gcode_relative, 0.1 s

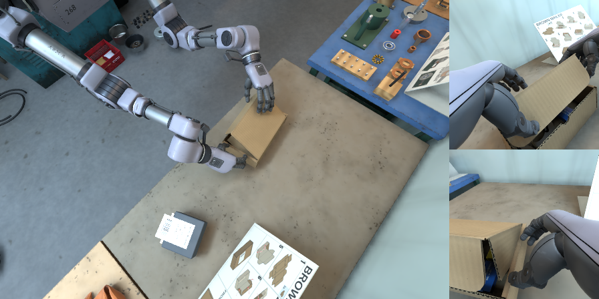R 717 -76 86, -1 63 -78, 100 -7 -7, 60, tips 15 9 124, 24 85 125, 5 84 125, -11 40 66, -27 37 60. L 677 104 143, 19 -40 -90, -89 31 -33, 66, tips 15 -12 124, 24 -89 126, 5 -97 125, -16 -106 122, -37 -89 109. Base. Camera 866 -289 802, -24 26 -93, 81 58 -5

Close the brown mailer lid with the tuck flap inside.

T1 G91 G1 X0.0 Y0.0 Z0.0 A0.0 B0.0 C0.0 S59.0
T2 G91 G1 X1.6 Y-0.7 Z-0.4 A0.0 B-2.2 C0.0 S48.5
T2 M100 (thumb) 0.3 -1.7 0.1
T2 M100 (index) -0.1 1.7 -0.1
T2 M100 (middle) 0.0 1.2 0.0
T2 M100 (little) 1.3 1.9 -0.2
